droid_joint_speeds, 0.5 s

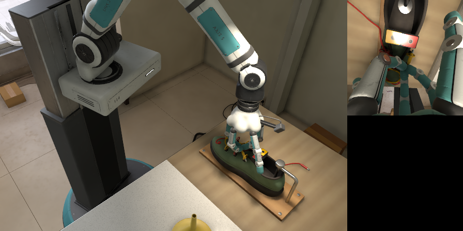R joints -8 26 110 -14 41 165, 580 33 112, 10 -14 -98, -84 -55 0, 0, tips 0 -8 136, 102 -33 138, 6 5 137, -6 5 138, -107 -35 135. Torso joints 736. Base. Camera 730 -590 825, -39 61 -69, 84 54 0

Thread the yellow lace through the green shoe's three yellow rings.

[0.03, 0.07, -0.07, 0.00, 0.00, -0.03, 1.00, 0.000, 0.000, 0.000, 0.000, 0.000, 0.000, 0.000, 0.000, 0.000, 0.000, 0.000, 0.000, 0.000, 0.000, 0.000, 0.000, 0.000, 0.000, 0.000]
